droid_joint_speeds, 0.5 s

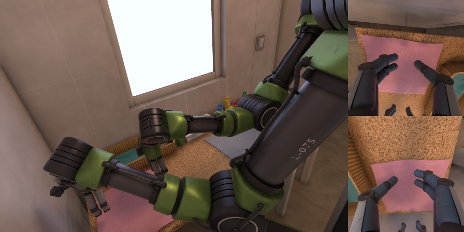R joints -52 34 73 -40 -95 -109, 502 206 85, 2 -1 -100, -90 44 -2, 34, tips 0 -26 145, 12 25 147, -12 25 147. L joints 23 18 98 30 -87 137, 588 377 86, 2 -1 -100, 90 -44 2, 34, tips 0 26 146, 12 -25 147, -12 -25 146. Torso joints 595. Base. Camera 171 510 517, 52 -72 -45, -84 -52 -13

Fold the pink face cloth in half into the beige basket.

[-0.02, 0.01, -0.04, 0.02, 0.00, 0.03, 0.73, 0.000, 0.000, 0.000, 0.000, 0.000, 0.000, 0.000, 0.000, 0.000, 0.02, -0.01, -0.01, -0.01, -0.02, -0.02, 0.73, 0.000, 0.000, 0.000, 0.000, 0.000, 0.000, 0.000, 0.000, 0.000, 0.000, 0.000, 0.000, 0.000]
